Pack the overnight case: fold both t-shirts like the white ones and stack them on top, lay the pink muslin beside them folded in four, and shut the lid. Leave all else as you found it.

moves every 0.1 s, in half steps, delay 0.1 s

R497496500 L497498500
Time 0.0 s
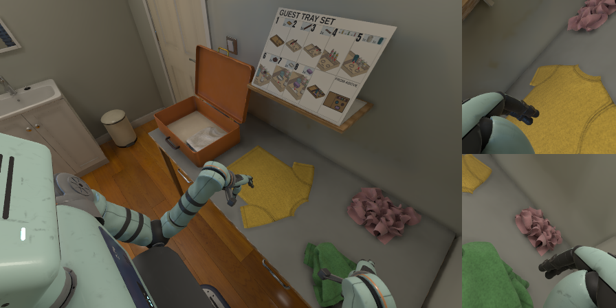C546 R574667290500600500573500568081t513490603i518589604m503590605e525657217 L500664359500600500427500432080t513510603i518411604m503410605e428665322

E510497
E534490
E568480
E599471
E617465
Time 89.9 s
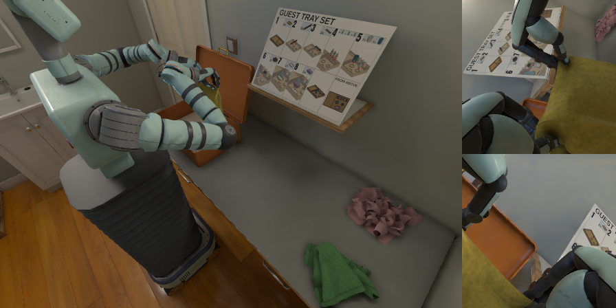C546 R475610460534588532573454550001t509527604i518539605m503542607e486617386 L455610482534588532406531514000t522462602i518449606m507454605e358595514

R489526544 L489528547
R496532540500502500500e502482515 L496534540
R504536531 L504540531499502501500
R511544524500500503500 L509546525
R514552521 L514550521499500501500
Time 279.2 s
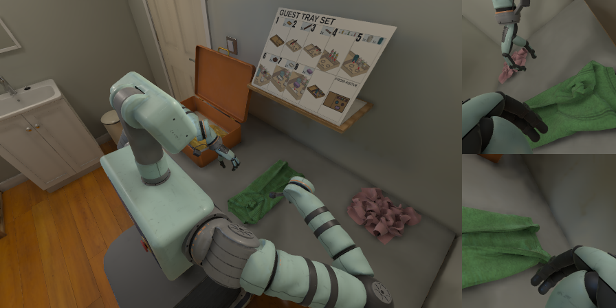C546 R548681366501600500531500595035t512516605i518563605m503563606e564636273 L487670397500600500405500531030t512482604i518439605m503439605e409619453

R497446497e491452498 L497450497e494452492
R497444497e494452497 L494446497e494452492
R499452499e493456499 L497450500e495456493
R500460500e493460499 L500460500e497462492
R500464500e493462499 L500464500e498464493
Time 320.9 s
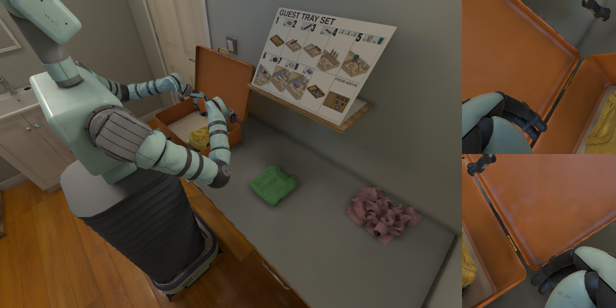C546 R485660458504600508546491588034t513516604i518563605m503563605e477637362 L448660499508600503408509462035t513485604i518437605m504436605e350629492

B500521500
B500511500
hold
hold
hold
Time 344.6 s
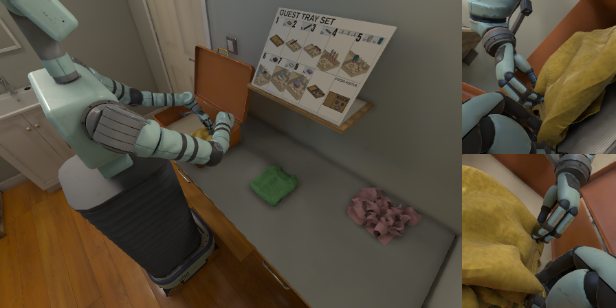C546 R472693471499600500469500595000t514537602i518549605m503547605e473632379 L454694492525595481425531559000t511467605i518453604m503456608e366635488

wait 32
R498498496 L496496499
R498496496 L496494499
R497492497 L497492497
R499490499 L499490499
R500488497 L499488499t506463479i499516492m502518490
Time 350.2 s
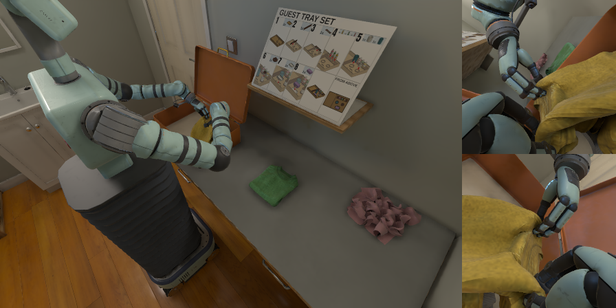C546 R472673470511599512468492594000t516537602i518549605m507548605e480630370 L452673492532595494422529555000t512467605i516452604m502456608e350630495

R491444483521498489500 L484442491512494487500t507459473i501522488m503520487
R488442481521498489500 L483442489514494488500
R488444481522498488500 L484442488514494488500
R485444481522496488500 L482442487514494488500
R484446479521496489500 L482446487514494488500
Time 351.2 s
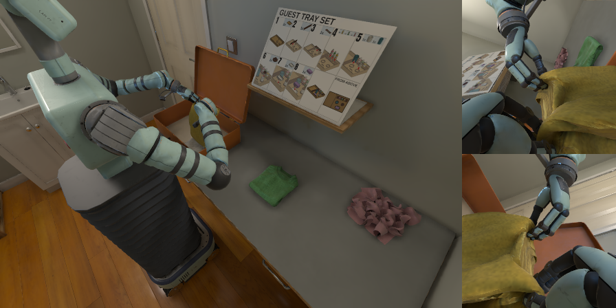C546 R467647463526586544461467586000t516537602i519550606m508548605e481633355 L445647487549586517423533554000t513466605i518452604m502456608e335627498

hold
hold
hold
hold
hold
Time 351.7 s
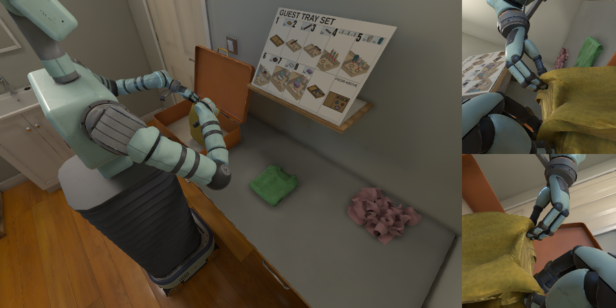C546 R467647463525586544461467586000t516537602i519550606m508548605e481633355 L446647487549586517423533554000t513466605i518452604m502456608e335627498

hold
hold
hold
hold
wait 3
R498484496503500497500 L497484500504498498500
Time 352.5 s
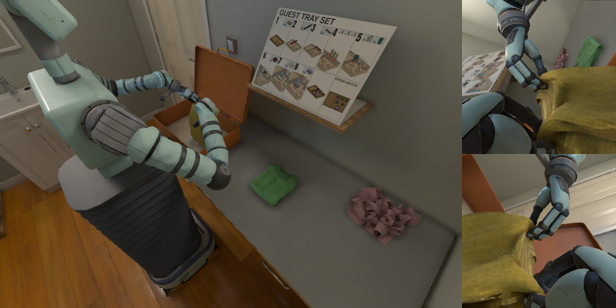C546 R467647463525586544461467586000t516537602i519550606m508548605e481633355 L446647487549586517423533554000t513466605i518452604m502456608e335627498

R497468494505500494500 L497468500508498494500
R497452494508500488500 L497452497509500490500
R496440496511500485500 L496440496512500487500
R496434496512500487500 L496434496512498487500
R497434497512500487500 L497434497512498487500
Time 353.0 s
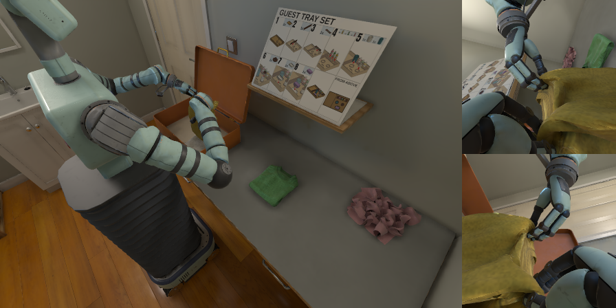C546 R466634463534579551458464583000t516537602i519550606m508548605e482631356 L445634486557579525426536557000t513466605i518452604m502456608e334625499

R497436497512500487500 L499434499515500487500
R499436499512500487500 L499434499515500487500
R499434499512500487500 L500434500512500487500
R497432497512500487500 L500434500512500487500
R500434497512500487500 L499434501512498487500e512490508
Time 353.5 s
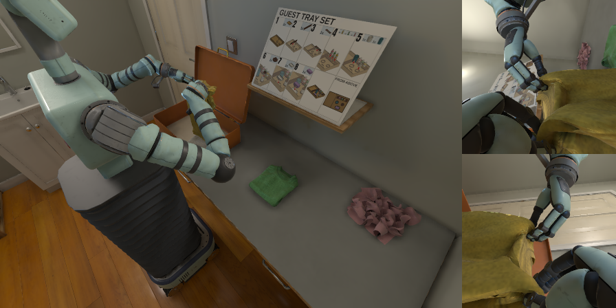C546 R466616463543568560453460579000t516537602i519550606m508548605e485627359 L445616486566567533430538561000t513466605i518452604m502456608e335621502

R501436499511500488500 L500434500511498488500e513490509
R503434500511500488500 L501434501511500488500e516484512
R504434501511500488500 L503434503511500488500
R503434503511500488500 L504434504511500488500
R503436503511500488500 L504436504511500488500
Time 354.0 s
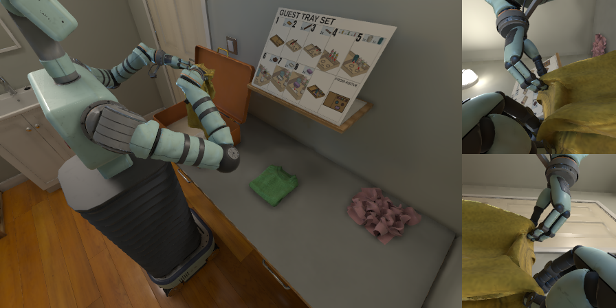C546 R467600464549558565449458575000t516537602i519550606m508548605e488622364 L446600487572557539434539564000t513466605i518452604m502456608e338617505

R504450501508500491500 L503448503508500491500
R503464500505500494500 L501464501505500494500
R500480497 L500480500504500496500
R498492496501500499500
R500496497 L499496499
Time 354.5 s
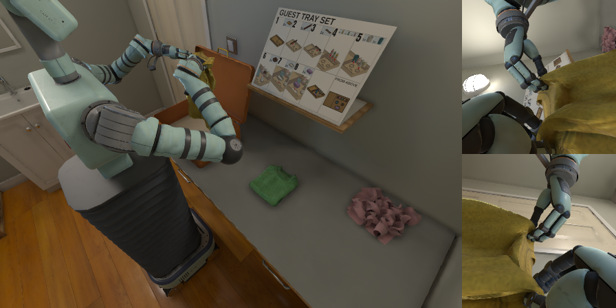C546 R468591465552551568446458573000t516537602i519550606m508548605e491617367 L447591488575550542437539567000t513466605i518452604m503456608e341612507

hold
hold
hold
hold
hold
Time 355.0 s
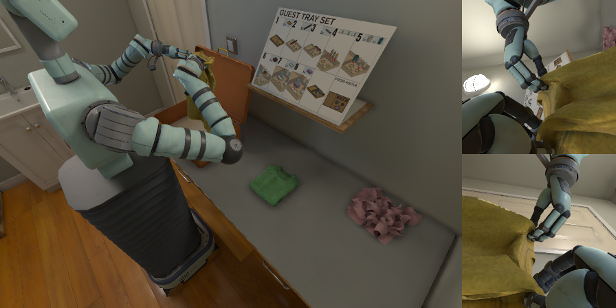C546 R468591465552551568446458573000t516537602i519550606m508548605e491616367 L447591488575550542437539567000t513466605i518452604m502456608e341612508

hold
hold
hold
hold
hold
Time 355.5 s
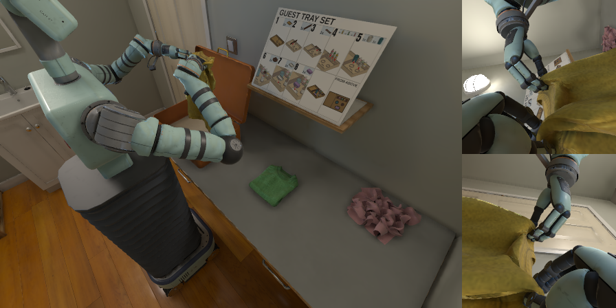C546 R468591465552551568446458573000t516537602i519550606m508548605e491616367 L447591488575550542437539567000t513466605i518452604m502456608e341612507

hold
hold
hold
hold
hold
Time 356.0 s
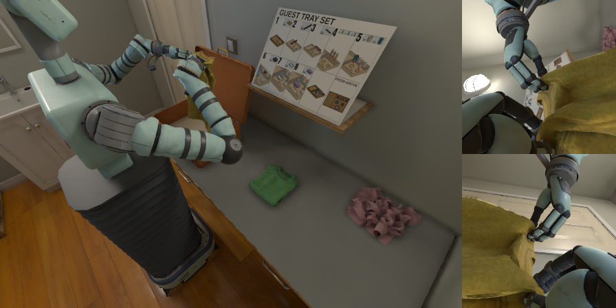C546 R468591465552551568446458573000t516537602i519550606m508548605e491616367 L447591488575550542437539567000t513466605i518452604m502456608e341612507

hold
hold
hold
hold
hold
hold
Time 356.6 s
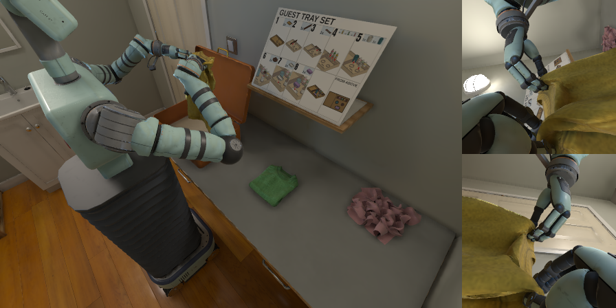C546 R468591465552551568446458573000t516537602i519550606m508548605e491616367 L447591488575550542437539567000t513466605i518452604m502456608e341612507

R503486497503500497500 L501486499501500499500
R506476497505500494500 L506476500504500496500
R508472497505500494500 L508472500505500494500
R508470497505500494500 L507470498505500494500
R507470498507500495500 L507470498505500494500
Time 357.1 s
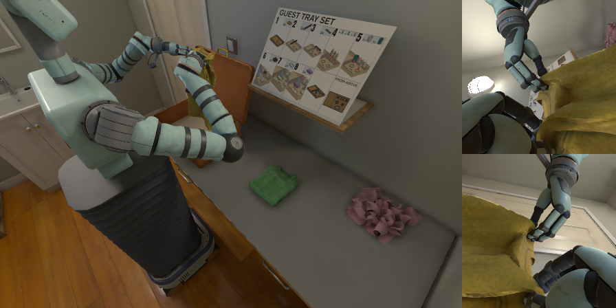C546 R469585465554546570444457571000t516537602i519550606m508548605e493614368 L449585488577546543438539568000t513466605i518452604m502456608e344610509

R506472497507500495500e500496503 L507472498505498494500
R503482497 L503482500
R500494497501500499500 L499492499501500499500
hold
hold
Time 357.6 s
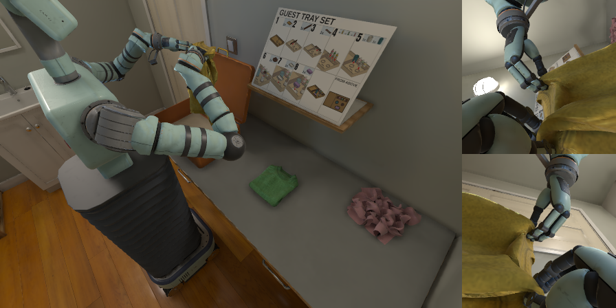C546 R471582465555543571443456570000t516537602i519550606m508548605e493613368 L450582488578543545439539569000t513466605i518452604m502456608e345609509

hold
hold
hold
hold
B500498500
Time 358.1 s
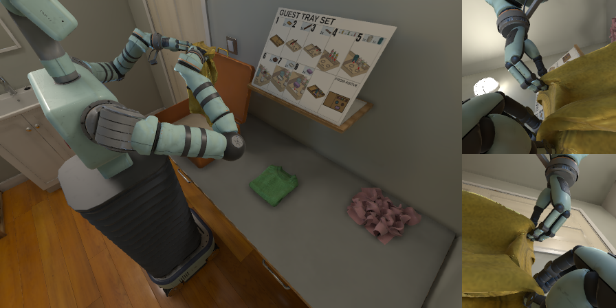C546 R471582465555543571443456570000t516537602i519550606m508548605e493613368 L450582488578543545439539569000t513466605i518452604m502456608e345609509

B499491500
B498482500
B497474500
B496465500
B495457500
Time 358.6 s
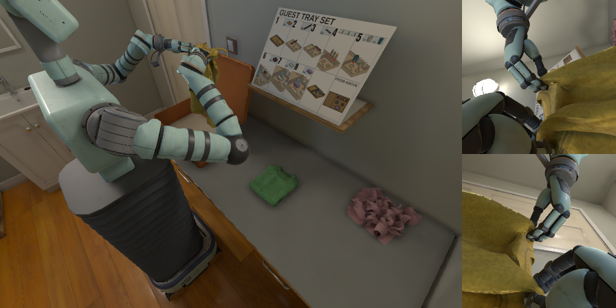C546 R476582457555543571443457570000t516537602i519550606m508548605e499613358 L456582480579543545439540569000t513466605i518452604m502456608e353609500

R504496490 B494451500
B493446500
B493441500
B493437500
B492433500
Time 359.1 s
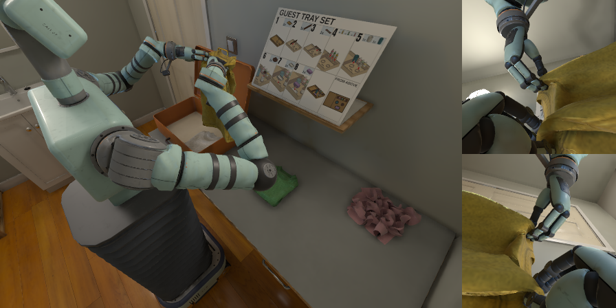C546 R493581434555543571443457570000t516537602i519550606m508548605e513613339 L472582457579543545439540569000t513466605i518452604m502456608e366609481

B492432500
B492432500
B492433500
B492434500
B492437500
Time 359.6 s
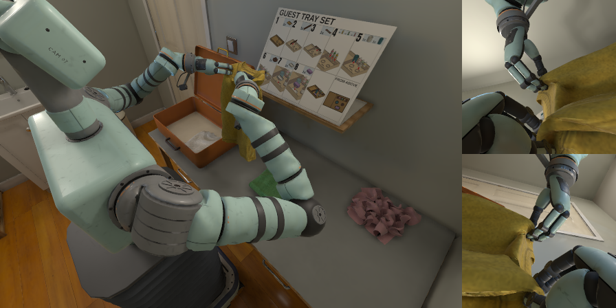C546 R517581400555543571443456570000t516537602i519550606m508548605e539613303 L497582423578543545439539569000t513466605i518452604m502456608e392609444

B493442500
B494447500
B494453500
B495460500
B496467500
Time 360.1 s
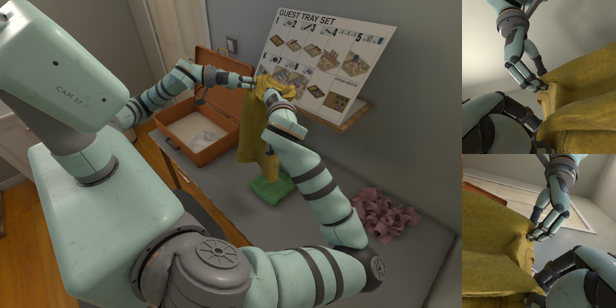C546 R534582377555543572443456570000t516537602i519550606m508548605e556613280 L513582399578543545439539569000t513466605i518452604m502456608e408609421

B497475500
B498484500
B500493500
hold
hold
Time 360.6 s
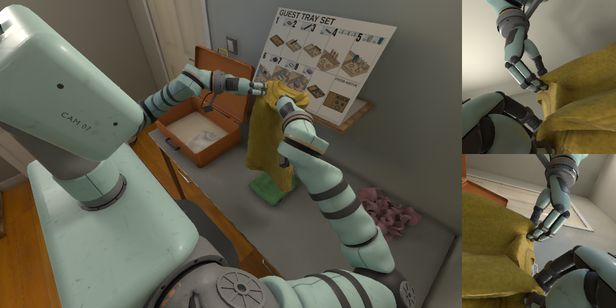C546 R538582371555543572443456570000t516537602i519550606m508548605e560613274 L518582393578543545439539569000t513466605i518452604m502456608e413609415

hold
hold
hold
hold
hold
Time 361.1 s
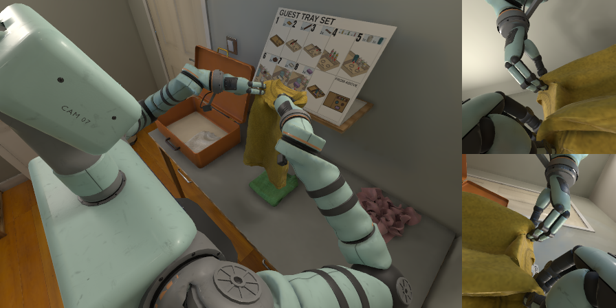C546 R538582371555543571443456570000t516537602i519550606m508548605e560613274 L517582394578543545439539569000t513466605i518452604m502456608e413609415

hold
hold
hold
hold
hold
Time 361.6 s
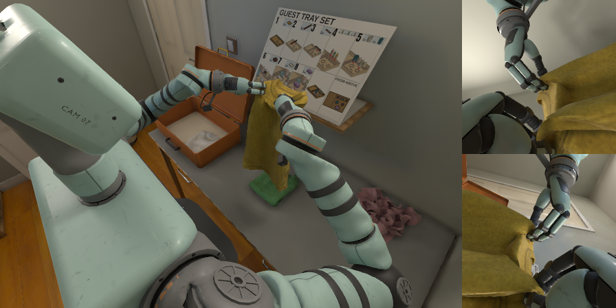C546 R538582371555543571443457570000t516537602i519550606m508548605e560613274 L517582394578543545439539569000t513466605i518452604m502456608e413609415

hold
hold
R499504499e506500497 L499504499e493490507
R499520499e511508494 L499520499e482484516
R500536497e514522494 L499536499e480490519
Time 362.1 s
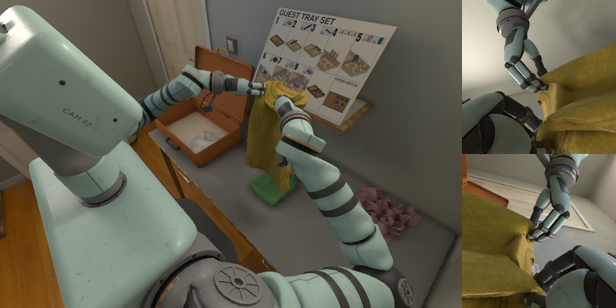C546 R538583371555543572443456570000t516537602i519550606m508548605e561613274 L517583394578543545439539569000t513466605i518452604m502456608e412609415

R501546499500500500500e514530494 L500546500e481500518
R500548497e513534495 L500546500e485506513
R500540497e513532498 L497542497e488508513
R498526496e514524505 L497528494e493504513
R497510494e514510505 L497510494e496492513
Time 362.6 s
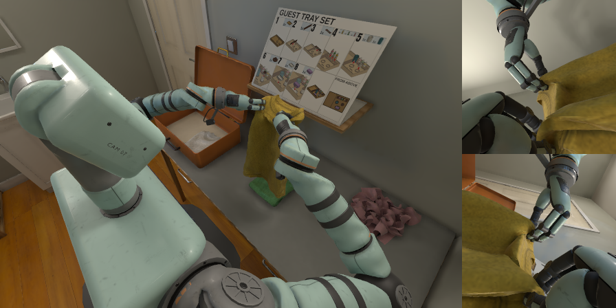C546 R538597372555543571443457570000t516537602i519550606m508548605e565623273 L518597394578543545439539569000t513466605i518452604m502456608e407610420

Re509498502
hold
hold
R498498496 L497498497
hold
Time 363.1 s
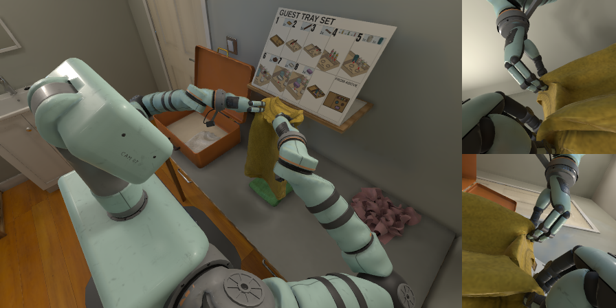C546 R538596371555543571443456570000t516537602i519550606m508548605e566622273 L517597394578543545439539569000t513466605i518452604m502456608e407608421

hold
hold
hold
hold
hold
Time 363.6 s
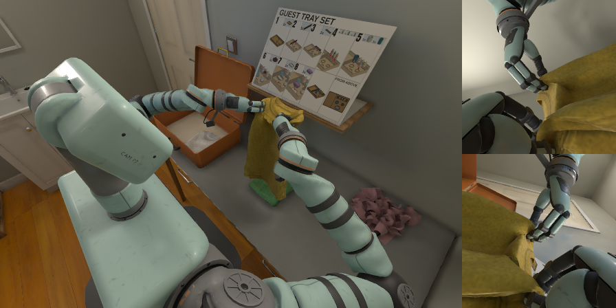C546 R538597371555543571443456570000t516537602i519550606m508548605e566622273 L517597394578543545439539569000t513466605i518452604m502456608e407608421

hold
hold
hold
Re493514505
Re478540515
Re467556524
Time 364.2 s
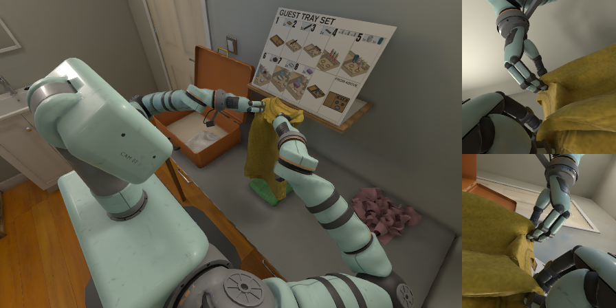C546 R538597371555543571443457570000t516537602i519550606m508548605e565623274 L517597394578543545439539569000t513466605i518452604m502456608e407608421

Re460558526
Re470542518
hold
hold
hold
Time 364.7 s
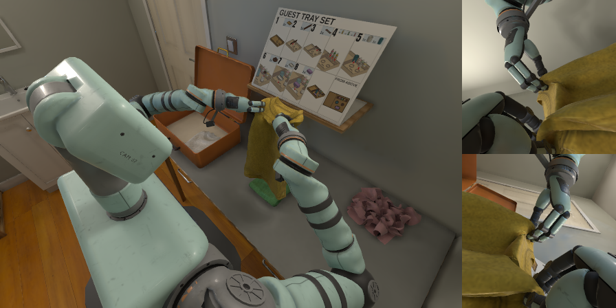C546 R538597372555543571443457570000t516537602i519550606m508548605e558634279 L517597394578543545439539569000t513466605i518452604m502456608e407608421

hold
hold
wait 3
R515498489 L514498491
R533498482503502500500 L532498483
R551500476506504503500 L550498478501500499500
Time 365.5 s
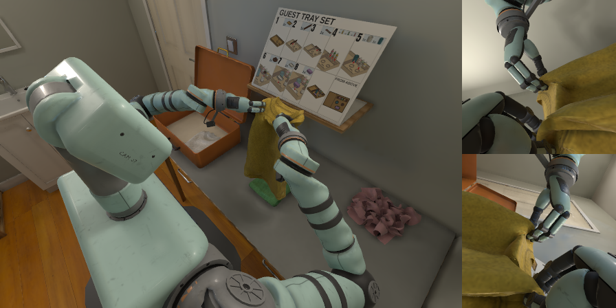C546 R539597371555543571443457570000t516537602i519550606m508548605e558634277 L518597394578543545439540569000t513466605i518452604m502456608e409609421

R563502473506504503500 L561500475
R567504474506502503500 L565504476501500499500
R564504477506504503500 L564506477
R561506480506504503500e500506459 L561506480501500499500
R559508483504504501500e497506462 L559506483503500497500
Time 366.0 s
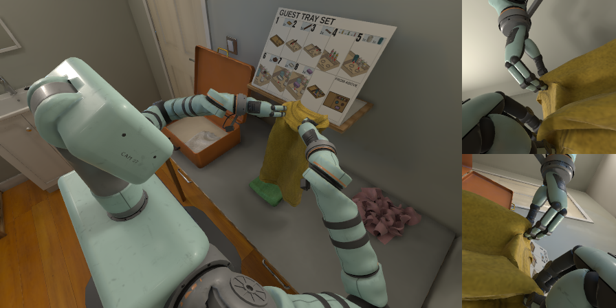C546 R555598365556541572447452569000t516537602i519550606m508548605e560635263 L535598388579542545440540569000t513466605i518452604m502456608e428615419

R559510486504504501500e499502466 L557508488
R557510488506504503500 L556510489
R556510492506504503500 L556512492501500499500
R555512493504504501500 L558512493
R558516496506502500500 L557516498503500497500
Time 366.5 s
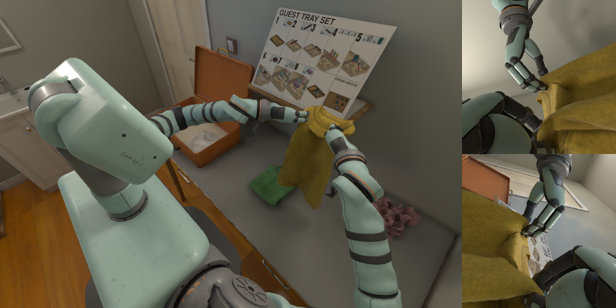C546 R572601362558539572450447569000t516537602i519550606m508548605e560635254 L552601385580540545440539570000t513466605i518452604m502456608e443618414

R559518500506502497500 L559518500504500496500
R561524504504500496500 L561524504504500496500
R561530507504500496500 L561532507504500496500
R551536506504502496500 L550536508505500494500
R536540506504500496500 L537540507505500494500
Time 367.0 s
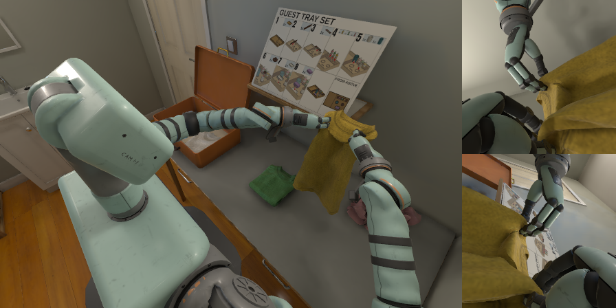C546 R591609363559534573449445566000t516537602i519550606m508548605e563629248 L571609386581536546442539571000t513466605i518452604m502456608e456621406

R514546502500500500500 L516548504501500499500
R500552497496500504500 L497554497496500504500
R488556495495500506500 L487556493495500506500
R484558491492500506500 L485560492493500507500
R480556487490500508500e481530491 L481558488492500509500
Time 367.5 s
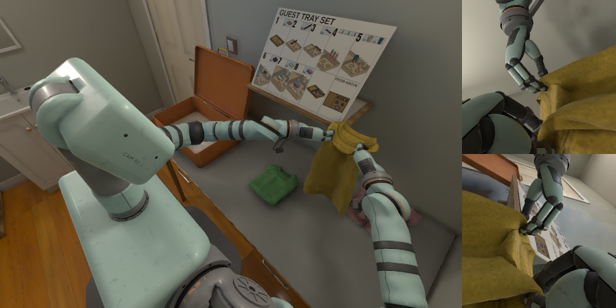C546 R595622363559536573450445567000t516537602i519550606m508548605e563628245 L574622386581537546442539571000t513466605i518452604m502456608e456628403

R477552484492500509500 L477552484492500509500
R471548479492500509500 L472548480492500509500
R466544472491500510500 L468546473491500510500
R460542469491500510500 L462542468491500510500
R459538468492500509500 L459538468492500509500
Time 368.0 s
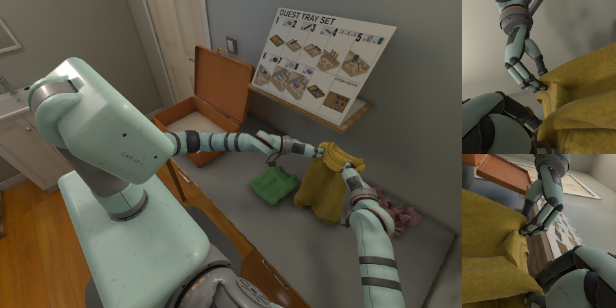C546 R589638357555546569455447572000t516537602i519550606m508548605e557636240 L568638380577548542438540568000t513466605i518452604m502456608e451636400

R463528472493500507500 L465528473493500507500
R472518480495500506500 L475518480497498506500
R485506489 L485508489497498503500
R494500497 L493500496499500501500
hold
